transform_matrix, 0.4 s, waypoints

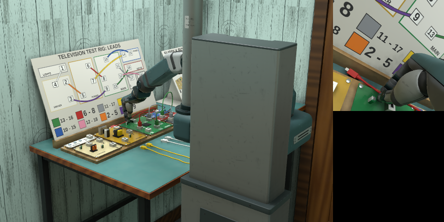R 303 774 39, 5 15 -99, 31 94 16, 0, tips 15 38 126, 17 52 126, 7 43 72. Base. Camera -1073 -563 698, 74 60 -31, 63 -78 0
matrix: -0.949 0.313 0.050 0.303 0.316 0.937 0.147 0.774 -0.001 0.156 -0.988 0.039; gripper: 0.000; thumb: 0.015 0.038 0.126; index: 0.017 0.052 0.126; middle: 0.007 0.043 0.072
base: 0.000 0.000 0.000

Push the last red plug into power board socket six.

matrix: -0.949 0.311 0.049 0.301 0.315 0.938 0.147 0.773 0.000 0.155 -0.988 0.047; thumb: 0.017 0.055 0.121; index: 0.019 0.039 0.121; middle: 0.007 0.043 0.068
